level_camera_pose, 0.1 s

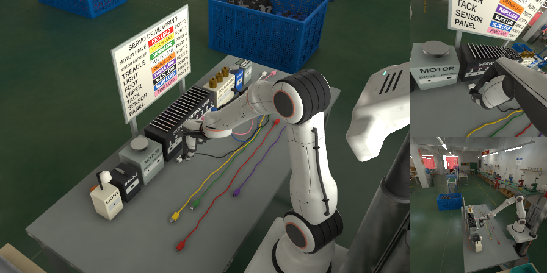R -82 1005 1007, -23 97 -4, -27 -2 96, 2, tips 21 49 176, 24 80 179, 9 64 89, -14 61 79, -31 60 72. Base. Camera 1095, -1 67 74, 100 1 0
R480751502477597496473498596002t500500500i500500500m500500500r500500500l500500500 B500500500

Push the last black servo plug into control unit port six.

R483750511478597501490497599000t503520494i503479492m500499500l501500500
